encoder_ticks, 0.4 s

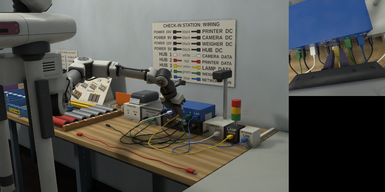R joints -39 102 97 101 -72 -68 -67, 857 -94 99, 50 1 -86, 0 -100 -1, 17. Torso joints 590. Base. Camera -360 -1030 523, 71 67 -21, 68 -73 -4
1603,3206,3148,3193,1226,1273,1284,17,590,0,0,2048

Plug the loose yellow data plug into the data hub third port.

1612,3201,3148,3172,1224,1274,1295,0,590,0,0,2048
